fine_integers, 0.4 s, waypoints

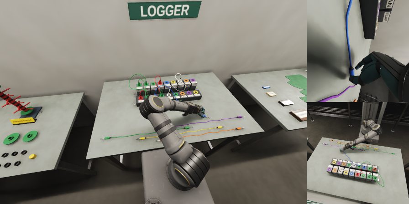R 385 -299 870, -40 -58 -71, 82 -57 0, 14, tips 13 21 104, 12 58 105, 5 36 62. Base. Camera 16 147 1545, 63 -10 -77, -16 -99 0
38493,-29911,87049,23182,12109,-9606,1352,1263,2089,10418,1239,5754,10524,518,3646,6210,0,0,0

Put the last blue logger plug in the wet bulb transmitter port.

38493,-29911,85849,23163,12142,-9578,1095,1221,2292,10415,1238,5454,10524,514,3648,6202,-5,-8,-1
